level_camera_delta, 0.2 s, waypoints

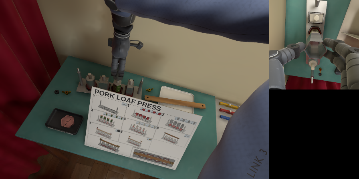R 6 583 499, 0 100 0, -9 0 -100, 42, tips 0 -33 176, 15 31 178, -15 32 178. Base. Camera 1608, 11 83 55, 99 -13 0

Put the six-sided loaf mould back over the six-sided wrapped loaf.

R500515500500500500485t500511497i500492498m500490498 B500500500
